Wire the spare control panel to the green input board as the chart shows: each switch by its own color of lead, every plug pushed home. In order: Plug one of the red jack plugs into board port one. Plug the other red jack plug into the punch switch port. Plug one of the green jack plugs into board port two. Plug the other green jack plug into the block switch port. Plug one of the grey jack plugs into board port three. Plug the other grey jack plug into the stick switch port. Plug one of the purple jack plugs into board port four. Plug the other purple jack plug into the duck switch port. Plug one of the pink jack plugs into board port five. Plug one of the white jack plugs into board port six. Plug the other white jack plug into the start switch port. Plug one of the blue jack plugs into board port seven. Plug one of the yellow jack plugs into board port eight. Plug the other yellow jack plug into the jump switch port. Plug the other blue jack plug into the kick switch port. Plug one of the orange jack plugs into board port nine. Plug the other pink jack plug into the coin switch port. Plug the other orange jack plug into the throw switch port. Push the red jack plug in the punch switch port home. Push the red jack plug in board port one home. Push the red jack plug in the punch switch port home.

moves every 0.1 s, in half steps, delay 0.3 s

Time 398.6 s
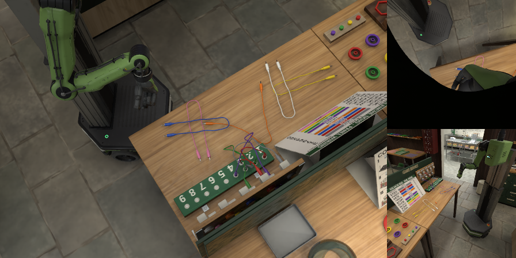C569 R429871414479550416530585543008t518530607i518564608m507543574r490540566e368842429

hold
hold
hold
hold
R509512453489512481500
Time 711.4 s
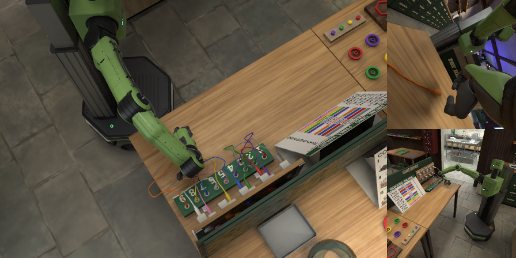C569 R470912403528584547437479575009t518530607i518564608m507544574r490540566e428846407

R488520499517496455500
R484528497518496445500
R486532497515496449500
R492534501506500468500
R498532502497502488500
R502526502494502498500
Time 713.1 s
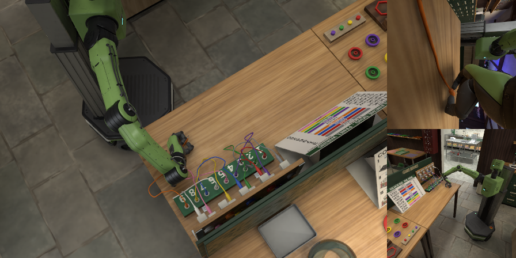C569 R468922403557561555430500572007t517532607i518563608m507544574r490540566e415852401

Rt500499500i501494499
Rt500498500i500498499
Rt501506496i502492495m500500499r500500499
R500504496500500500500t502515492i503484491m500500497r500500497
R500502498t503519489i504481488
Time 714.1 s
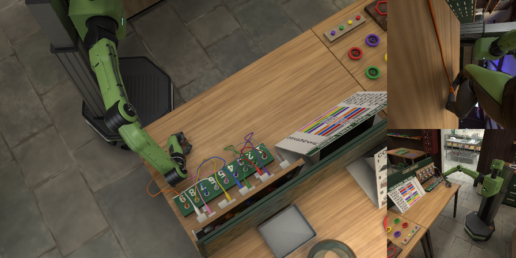C569 R468921403556561555430500572000t518536606i519558608m507544570r490540562e415852401

R500446500510496503500t501512492i502487491m500500497r500501497
R500460500t500508495i501491494m500500497r500501497
Rt501509495i502490494m500500497r500501498
R500498502t501508496i502491495m500501498
Rr500502499
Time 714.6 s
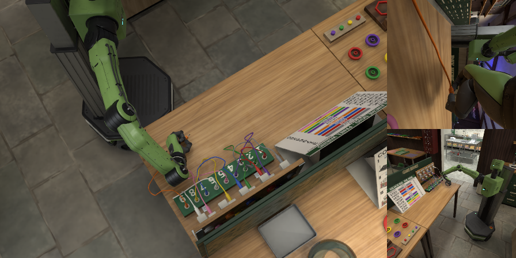C569 R468912403554559560429494570000t518535606i518558608m507544565r490541557e415851401

hold
hold
R512474505505512508500t500506497i501493496
R525446508509522515500t500505497i501494496
R531428512509526517500i501495497
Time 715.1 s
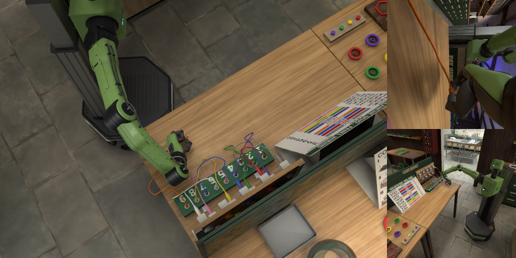C569 R468912403554559560429494570001t518535606i519558608m507545562r490543555e415850401

R533422514509526519500i501494496
R533418512509526519500t500506497
R533418510509526517500t500507497i501493496
R533418510509528517500t500508496i501492496
R531422510509528515500i502492495
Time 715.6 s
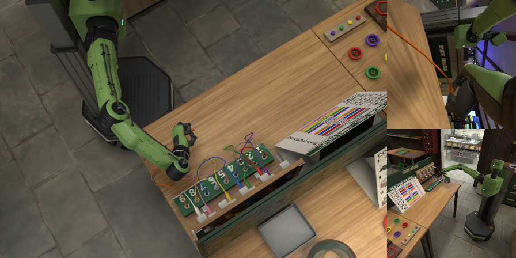C569 R475896405556563554446479581001t518535606i519558608m507545562r490543555e410847400

R518452507507518510500t501509496i502491495
R506484504t501510496i502490495
Rt501508497i501492496
R500500500t500505498i500494497
Rt500504498i500495497
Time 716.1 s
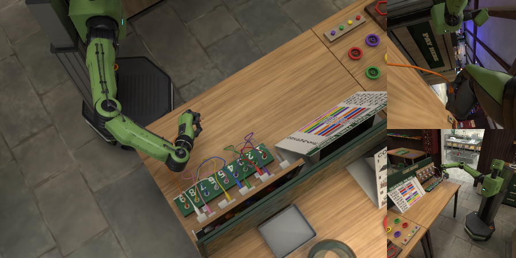C569 R482879407558567546467468589001t518535606i519558608m507545562r490543555e406843400

Rm500500501r500500501
B501500499
B506500493
B515500480
B526499464
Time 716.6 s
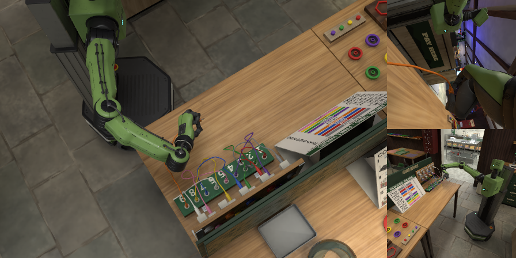C569 R482879407559567546466468589001t518535606i518558608m507545563r490543556e406843400

R502502498 B536498450
B544498440
B550497433
R502500498 B554496428
R500500498 B556496425
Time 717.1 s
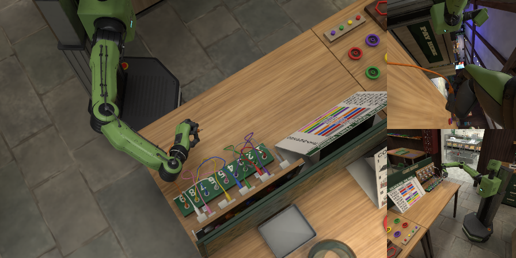C569 R479879392564567537479468592001t518535606i518558608m507545563r490543556e403843396

B555496428
B552497432
B546497439
B539498448
B530498460
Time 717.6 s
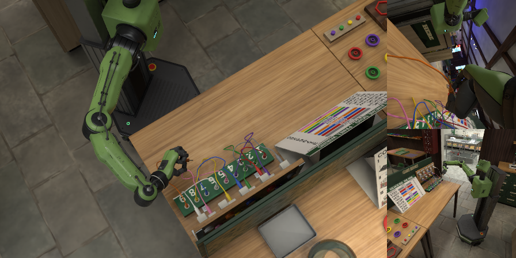C569 R469879364572567519505468595001t518535606i518558608m507545563r490543556e397843389

R500498502 B520499476
R500498504 B509499490
R502498504
hold
hold
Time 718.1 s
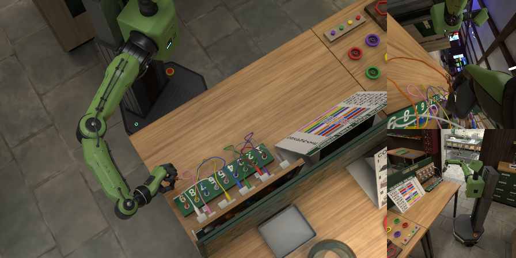C569 R462879353574567510517468593001t518535606i518558608m507545563r490543556e393843386

hold
B500500500
hold
hold
hold
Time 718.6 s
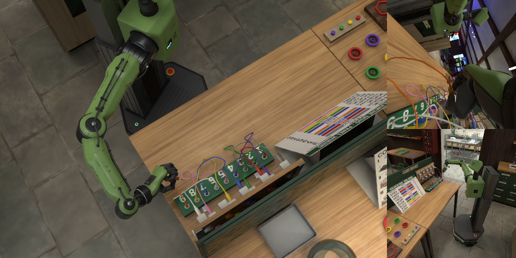C569 R462879353574567510517468593001t518535606i518558608m507545563r490543556e393843386

hold
R545480517512516497500
R588460532524532494500
R600444534530538494500
R590440522530540494500t500505497i501494497
R577454487518546493500t500506497i501493496
R565476454503552492500t500507497
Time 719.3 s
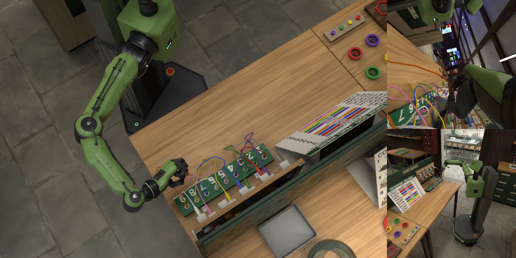C569 R474873357576564506529458586001t518535606i518558608m507545563r490543556e390845387

R554494430492554495500t501508496i502492495m500500499
R547504425486554497500t501509496i502491495
R540506429482552499500
R530504440484546499500t501509495
R516504463490530501500
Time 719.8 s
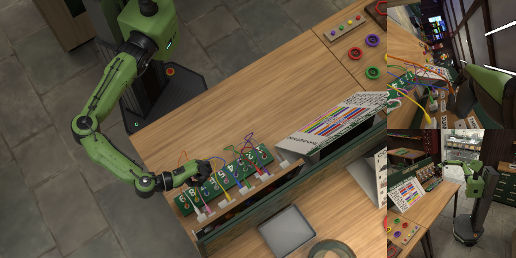C569 R492866347576561476559450563001t518535606i519557608m507545563r490543556e388845388

R505502484
Rt500508496
Rt500505498i500494497r500500499
R502500502498500500500t500504498i500495498
Rm500500501r500499500
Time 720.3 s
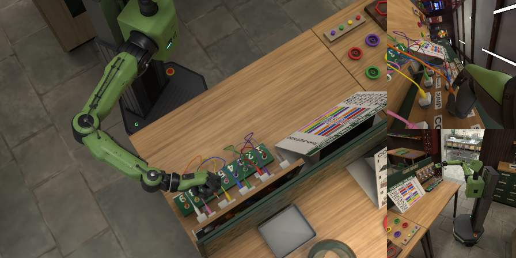C569 R496867335566558452575456549001t518535606i519557608m507545562r490543556e389843388

R500500500
hold
hold
hold
hold
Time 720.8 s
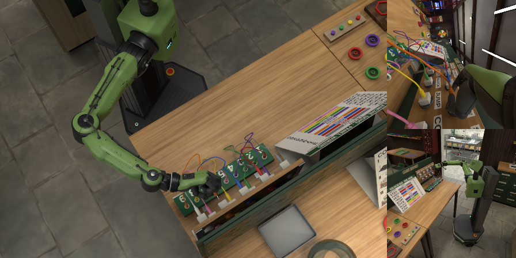C569 R496867335566557451575456550001t517535606i518557608m507545563r490543556e389843388

hold
hold
hold
hold
hold
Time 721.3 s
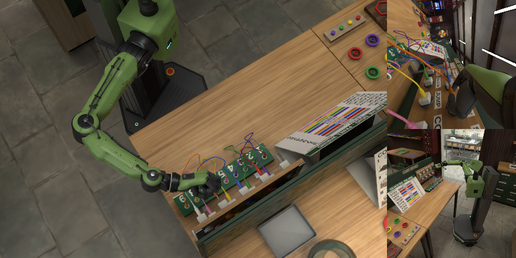C569 R496867335566557451575456550001t517535606i518557608m507545563r490542556e389843388

hold
R504498500495500508500
R506498498489500519500
R508498497488498525500
R508498497487496523500
R506498496489496521500
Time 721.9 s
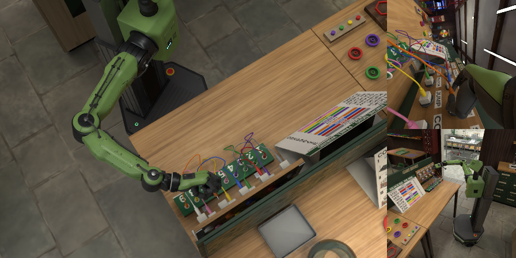C569 R496867335563559450577461551001t517535606i518557608m507545563r490542556e390841388

R506498494491498519500
R507498492493500516500
R508500493493500514500
R506500494493500510500
R506500494495500508500
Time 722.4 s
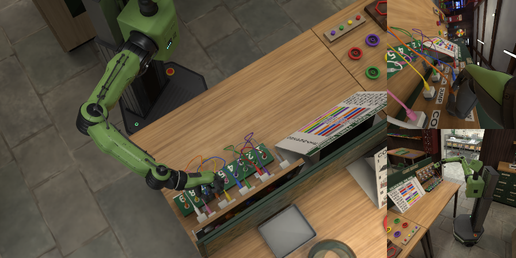C569 R498867333552565445581483555001t517535606i518557608m507545563r490542556e400825390

R504498496
R502500498498500502500
Rt500505498i501495497
Rt500506497i501494496
Rt500507497i501493496r500501500
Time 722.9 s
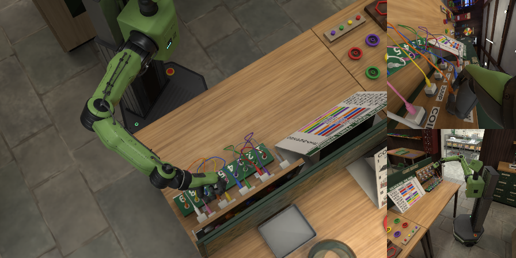C569 R498867332547566442582490556001t518535606i518557608m507545563r490542556e404822391

Rt501508496i502492495
Rt501512495i502489494
R504498496498500504500t502518490i504484489r500500501
R505498492495500508500t502519489i504483488
R507500492494500506500t502521487i504481487
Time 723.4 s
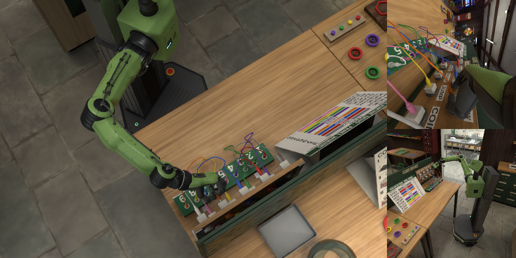C569 R498867332547566442582491556001t518535606i519557608m507545563r490543556e404822391

R506504494496500506500r500500499
R506504494496500506500m500500499
R508502493
R506502494498500504500
R505502492498500504500
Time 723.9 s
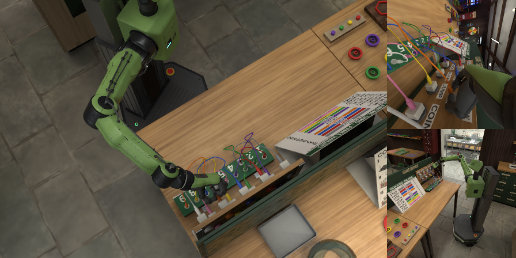C569 R499866331543567439582498557001t518535606i519557608m507545563r490543556e408819392

R505502492498500504500
R504504494498500502500
R504504494498500502500
hold
hold
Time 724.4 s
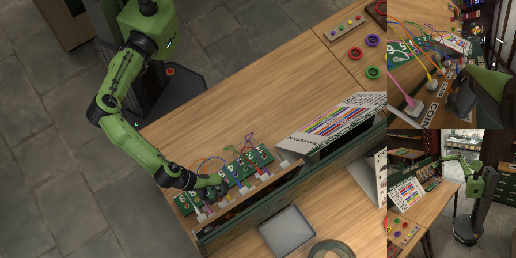C569 R500866330541567438582501557001t518535606i519557608m507545562r490543556e410818392

R504504496t501516491i503485490
R502500500502500500500t500506497i501494497
R500486504504498498500t500499500i500501500
R497468510506494498500t500498500i500502500
R486448529510486495500t500496501i500505500
R475438546516480495500t499493501i499509500m500499503r500499502
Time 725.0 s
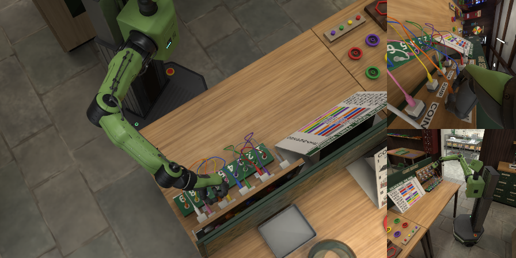C569 R500866330541567439582501557001t519535606i519557608m507545562r490543556e410817392

R470442566520472499500t499491501i499511500m500498507r500498506
R473452582518466503500i498508500m500498507r500497507
R488458599512466507500t499496500i499504500m500500506r500498506
R499464608505468512500m499501505r500499504
R503466614499468514500r500500503
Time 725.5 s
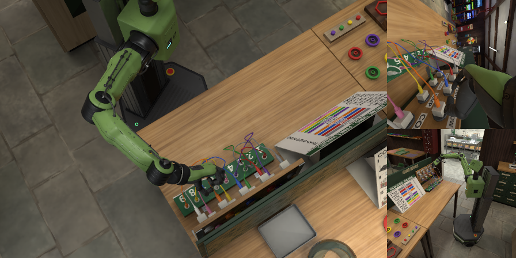C569 R496853342552573456571492570014t518526607i518568608m507543568r490541560e404815395

R503468614493470516500
R499470612489472519500m500500501
R497476604487476519500
R496486564491486511500
R495496522498494504500
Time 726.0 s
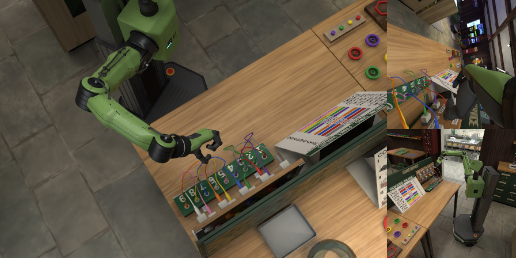C569 R496844368554579470551497586018t517524607i517570608m506544573r490540566e403806403

hold
hold
hold
hold
hold
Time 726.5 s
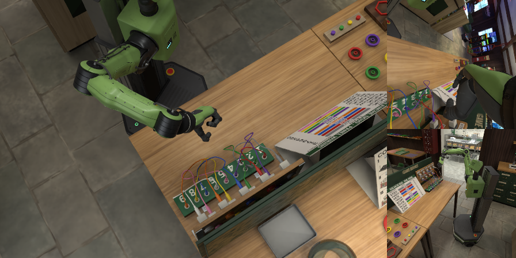C569 R495841382550582471541507591018t517523607i517570608m506544574r490540566e403798410

hold
R502502498
hold
hold
hold
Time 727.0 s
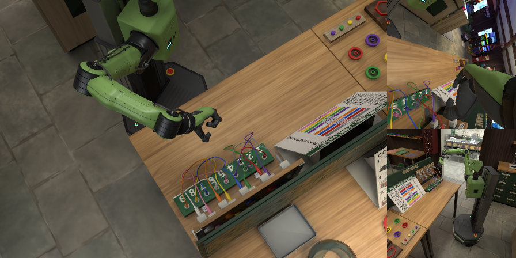C569 R495841382550582471541507591018t517523607i517570608m506544574r490540566e403798410

B500500505
B500500519
B500500537
B500500550
R504500504 B500500552
B500500542
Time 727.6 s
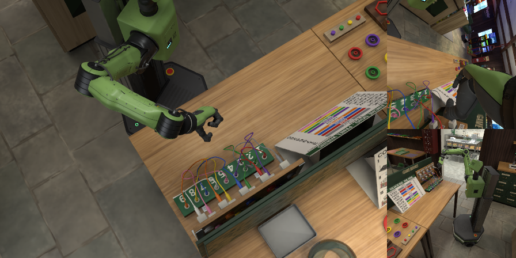C569 R498841383551582472539507592018t517523607i517570608m506544574r490540566e406798409

B500500524
R498498498
hold
hold
hold
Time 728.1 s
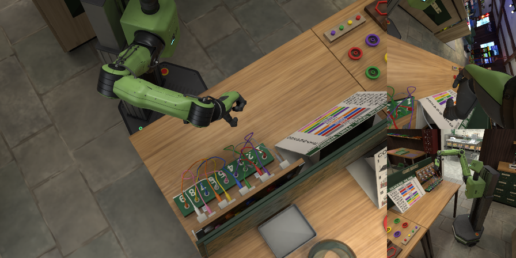C569 R517841396554582480525507597018t517523607i517570608m506544574r490540566e421798407

hold
R516512463511514487500t501505500i501495500
R531526426522530475500
R536536407528540470500i500495500
R534534410524542472500
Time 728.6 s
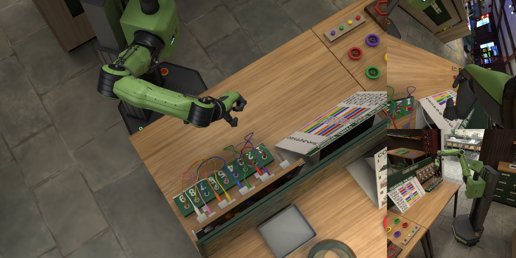C569 R517841396554582480525507597018t517523607i517570608m506544574r490540566e421798407

R535528418520544475500t500502500
R535528422517546477500t499499499i500498499
R535534426509546481500t500502498i501495498m500500498r500500498
R534540432501544488500t500501500i500500499m500500501r500500501
R529540446494536494500i500501500m500500501r500500501
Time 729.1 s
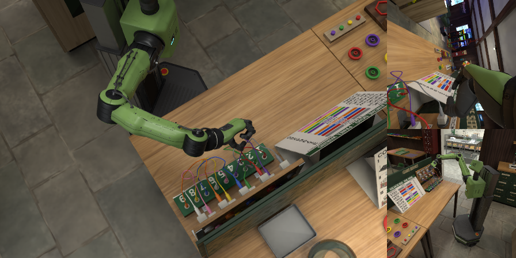C569 R526850372566571474557476579009t518529607i518564608m506544574r490540566e417818392

R522534461488528499500
R513520477490516501500i500501501
hold
hold
R500498502
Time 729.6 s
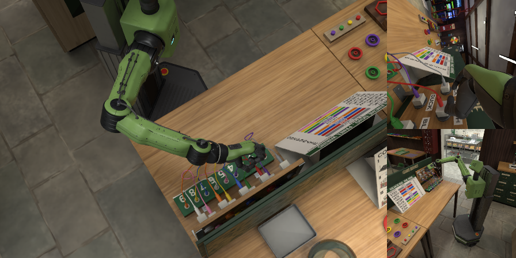C569 R532859356560565454576471558008t517530607i518563607m506543574r490540566e419821390

hold
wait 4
R502498502
R502498504
hold
hold
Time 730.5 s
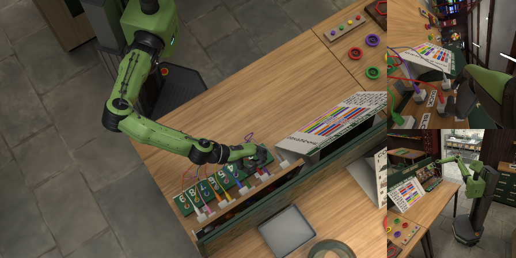C569 R533859355559565451578473557008t517530607i518564608m506543574r490540566e420821390

hold
R505518492496506504500
R511536485493510508500
R511538489495508508500
R506526494496506506500
R502516496
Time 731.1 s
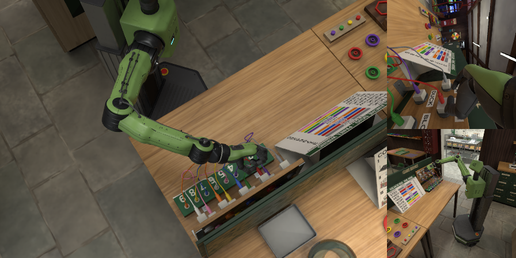C569 R533861355557565449579474556008t517530607i518564608m506543574r490540566e421820390

R500508498
R502504500
Re502498500
R500498500500502500500e502494500
hold
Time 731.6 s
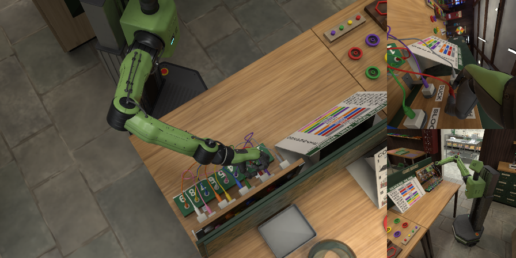C569 R534867353551566445583480553008t517530607i518564608m506543574r490540566e425819390

hold
hold
hold
hold
R500500502t500504500i500496500
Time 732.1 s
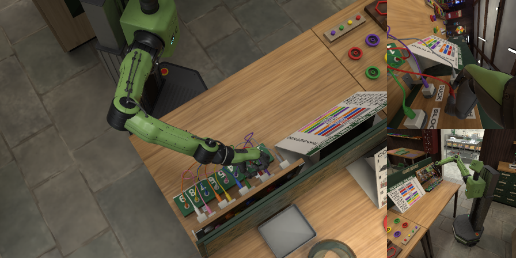C569 R534867353551566444583480552008t517530607i518564608m506543574r490540566e425819390

Rt500505500i500495500
Ri500495500
Rt500498500i501495500
Ri501495500
Ri501495500
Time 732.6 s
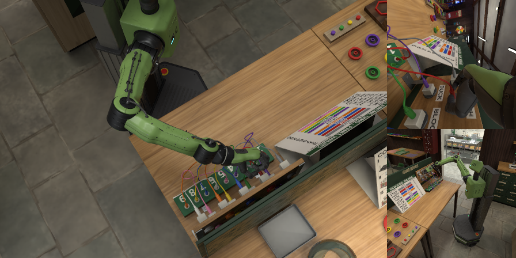C569 R534867353551566444583480552003t517533607i518560608m506543574r490540566e425819390

R502500498498500502500t500504498i500497498r500500499
Rt502513494i502491493m500500497r500500497
R504500496498500502500t502519489i503485488
R504500496496500504500t502519489i503483487m500500497r500500497
R504500496t502520489i503481487m500500497r500500497
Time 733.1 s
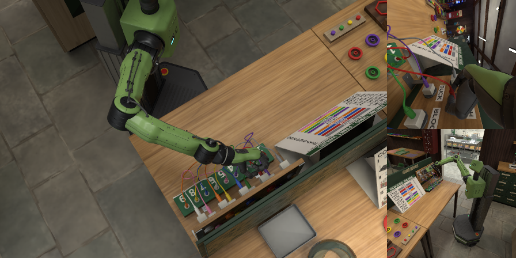C569 R535867353550566444583481552002t517533606i519556608m506543574r490540566e426819390

R504498494496502502500m500500497r500500497
R503500492498502502500m500500497r500500497
R503498490498500502500m500500497r500501497
hold
Rt501519489i504482488m500500497r500501498
